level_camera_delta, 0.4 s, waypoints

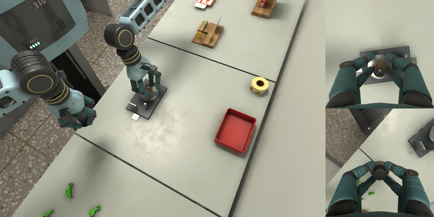R -278 516 237, 0 100 0, 95 0 31, 18, tips 20 -16 131, 19 18 132, -19 15 131, -19 -16 131. L -89 603 385, 30 93 -22, -60 0 -80, 22, tips 19 19 131, 19 -19 131, -19 -21 132, -19 21 132. Base. Camera 658, -7 89 45, 100 8 0

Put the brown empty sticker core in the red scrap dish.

R500500500500500500486t499515493i500473487m500476487r500525487 L500470500500500500501t500500500i500500500m500505498r500495498 B500500500
